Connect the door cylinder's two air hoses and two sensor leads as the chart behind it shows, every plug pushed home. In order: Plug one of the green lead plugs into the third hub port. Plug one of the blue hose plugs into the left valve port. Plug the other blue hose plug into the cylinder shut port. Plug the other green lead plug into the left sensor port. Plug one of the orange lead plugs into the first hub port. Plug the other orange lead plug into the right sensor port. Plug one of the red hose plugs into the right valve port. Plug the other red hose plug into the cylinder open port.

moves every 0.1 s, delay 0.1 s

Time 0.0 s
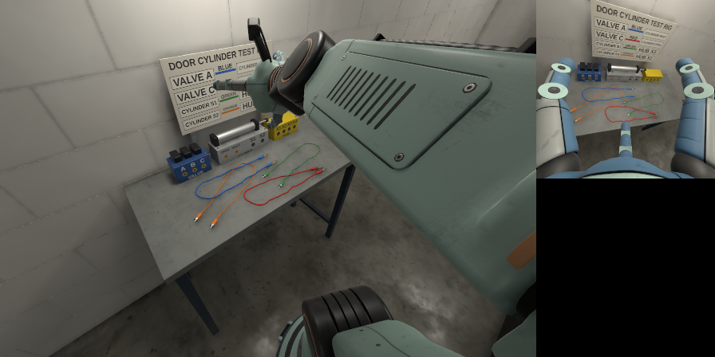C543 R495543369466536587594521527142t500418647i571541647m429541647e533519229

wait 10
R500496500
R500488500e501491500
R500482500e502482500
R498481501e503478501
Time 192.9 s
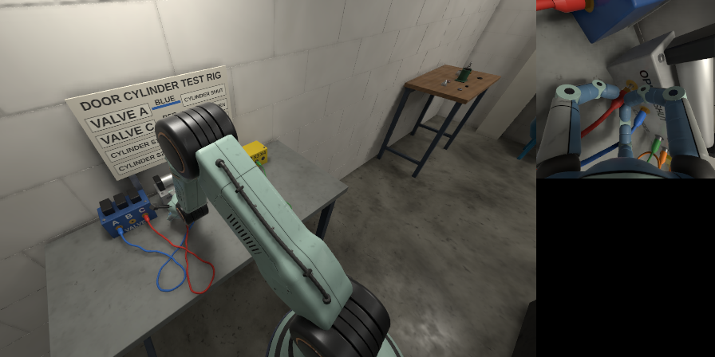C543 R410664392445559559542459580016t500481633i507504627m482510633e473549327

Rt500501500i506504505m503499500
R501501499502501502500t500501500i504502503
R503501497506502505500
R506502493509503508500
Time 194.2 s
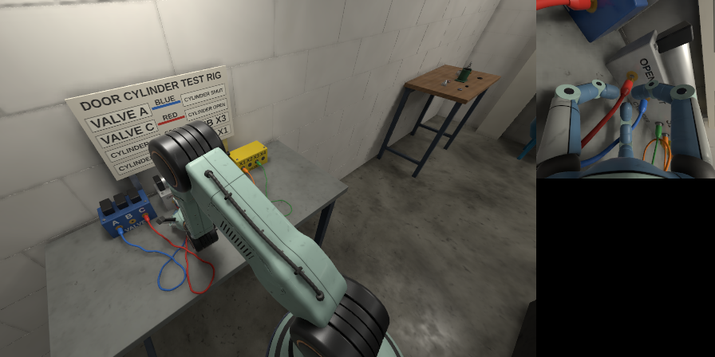C543 R414665387441535573556452568020t500482633i515509632m485509632e467558328

Rt500505500i496498500m504497500
Rt500505500i496498500m504497500
R500500500t500505500i496497500m504497500
Rt500505500i496497500m504498500
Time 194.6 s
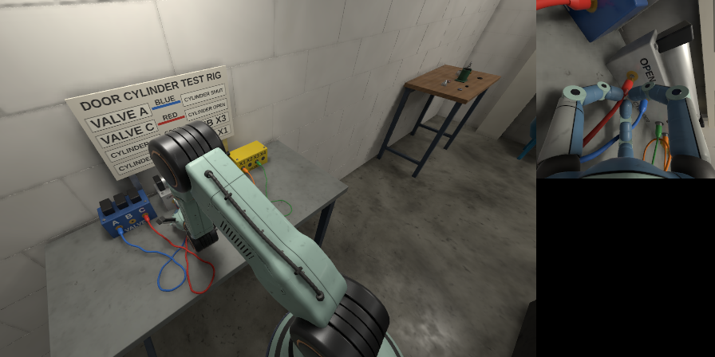C543 R414665387441535573556452568008t500488633i511506633m490506633e467558328

Rt500505499i496497500m505497500
Rt500501499i495498500m501499499
Ri495498500
Ri495497499
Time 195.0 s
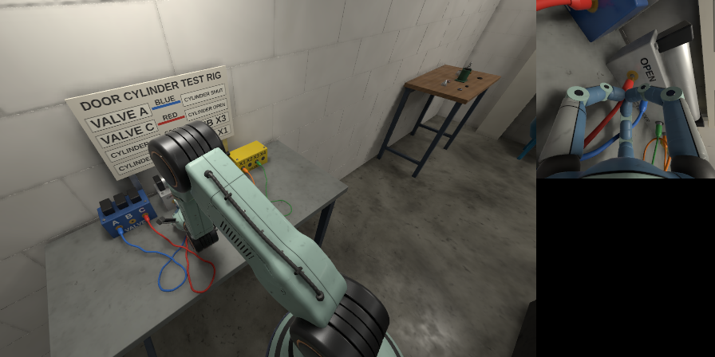C543 R415665387441535573556452568002t500490634i506503633m491506634e467558328

Rt500502499
Rt500507495i493496493m509494494
Rt500512491i487493487m515491488
Rt500515489i484491482m518489484
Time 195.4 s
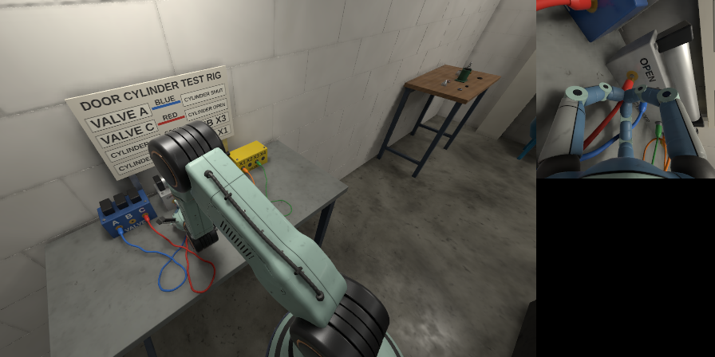C543 R414665387441535573556452568000t500490633i503502633m491506633e467558328

R499500501i484491483
R497500503
R495500506
R493499509
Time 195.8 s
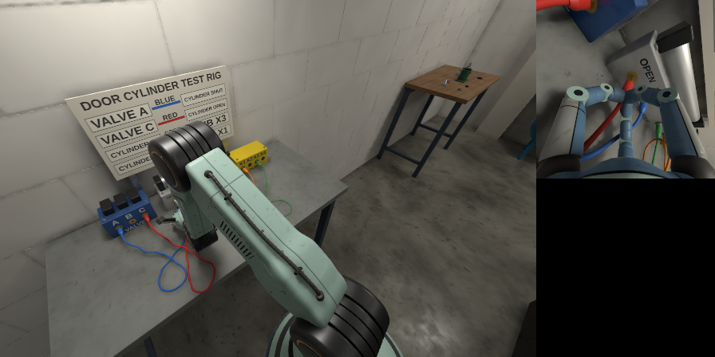C543 R414665388441535573556453568000t500491632i503502632m492506632e466558328

R491499512
R490500514t500513491i485491485m516489486
R490501514
R492501511
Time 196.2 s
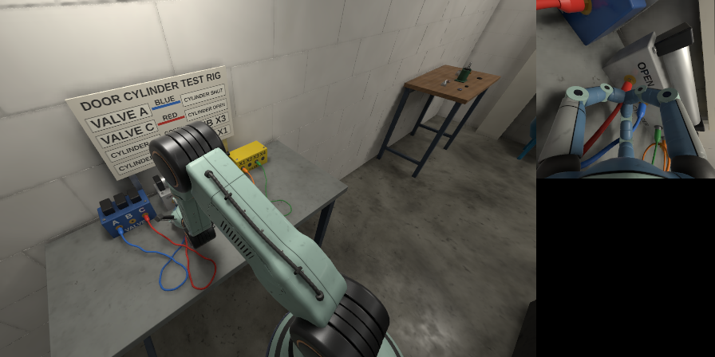C543 R412664390441535573556453568000t500492631i502502631m492506631e466559329

R493500510
hold
R493501510
hold
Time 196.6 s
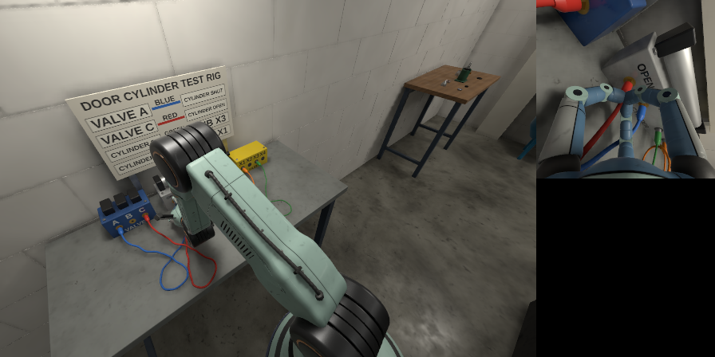C543 R411664391441535573556453568000t500491631i502502631m492506631e466559330

hold
R494501509
R495501507t500510494i489494490m513491490
R497500505t500500498i501501497m502498496
R499500502t500490502i513507502m492503501
R501500500t500487503i516509503m489505502
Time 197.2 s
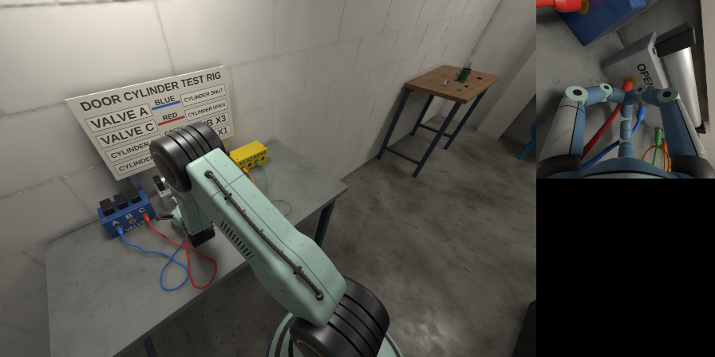C543 R411664391441535573556453568000t500491631i502502630m492506631e466559329

R503498497t500487503i515508503m489506503
R506493493t500494501i508504501m490505502
R508486490t500499500
R511477487498501499500
